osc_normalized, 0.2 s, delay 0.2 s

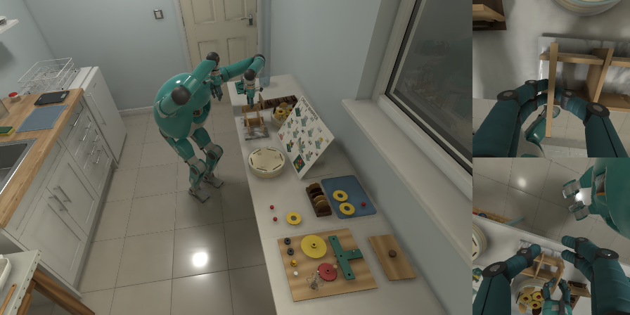R 328 -12 282, -1 -1 -100, -92 40 1, 30, tips 0 -24 146, 12 23 147, -12 22 146. L 413 211 120, -4 5 -100, 71 -71 -6, 1, tips 0 10 144, 12 -8 146, -12 -9 146. Base. Camera 1329 -1064 1110, -48 56 -68, 80 60 -7

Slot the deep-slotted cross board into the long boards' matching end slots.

[0.000, 0.000, 0.000, 0.000, 0.000, 0.000, 0.53, 0.000, 0.000, 0.000, 0.000, 0.000, 0.000, 0.000, 0.000, 0.000, 0.000, 0.000, -0.102, 0.000, 0.000, 0.000, 0.99, 0.000, 0.000, 0.000, 0.000, 0.000, 0.000, 0.000, 0.000, 0.000, 0.000, 0.000, 0.000]
